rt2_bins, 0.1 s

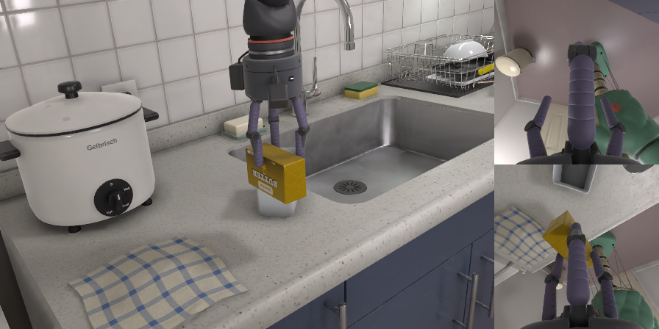R 417 -627 1004, 0 0 -100, -75 -67 0, 57. L 495 -8 1101, 0 0 -100, 0 -100 0, 102. Camera 342 41 1272, 17 -91 -39, -99 -15 -9

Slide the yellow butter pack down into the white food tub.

0 129 115 130 128 128 106 135 128 128 128 128 128 128 0
